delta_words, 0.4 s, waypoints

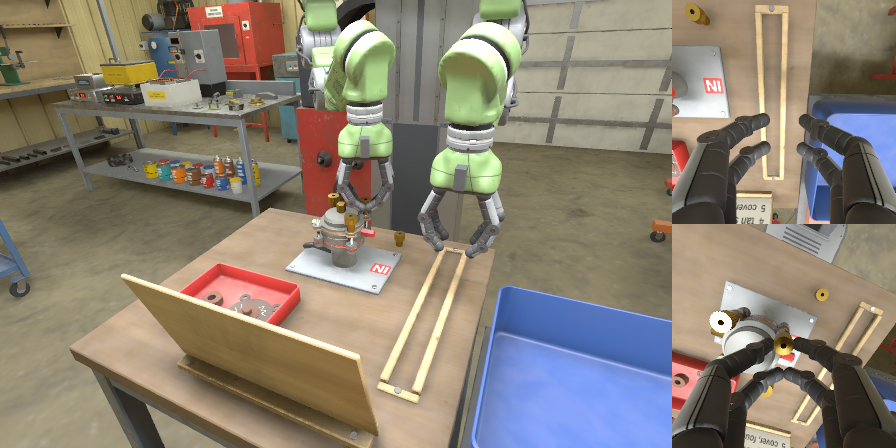R 40 294 632, -1 100 0, 100 1 -7, 18, tips 19 -17 147, 18 17 147, -18 6 143, -18 -8 143. L 172 305 499, -1 100 0, 89 1 -45, 31, tips 19 24 146, 18 -24 146, -18 -24 147, -18 24 146. Base. Camera 1251, -3 47 88, 100 5 0

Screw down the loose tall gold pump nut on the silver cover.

R right 14 away 5 ccw 49 open 8t500495499i500504499m500504500r500496500 Lt500500500i500500500m500500500r500500500 B500500500
